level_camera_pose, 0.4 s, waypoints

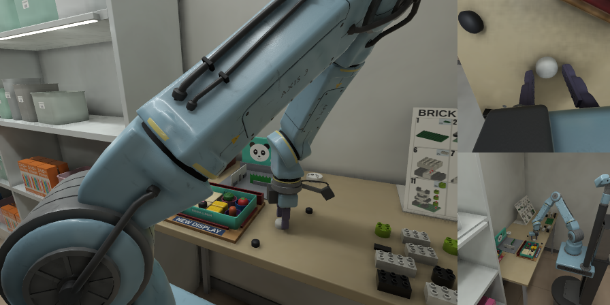R 127 343 520, 0 100 0, -3 0 100, 42. Base. Camera 367, -1 30 95, 100 3 0
R532586380500600500497500600042 B500500500

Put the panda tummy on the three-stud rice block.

R532588381500600500497500600042
